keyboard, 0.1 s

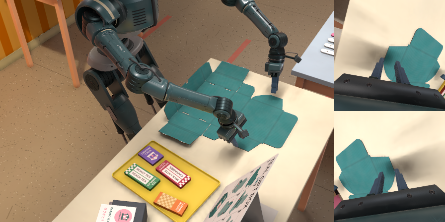R 233 1138 1071, 35 92 16, -63 36 -69, 30. L 425 1137 1363, -1 93 -38, -37 -35 -86, 30. Base. Camera 1179, -2 68 74, 100 3 0

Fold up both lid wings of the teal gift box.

R> d2 f5 w1 k3 q1 j3 L> a1 f6 i4 e1 l1
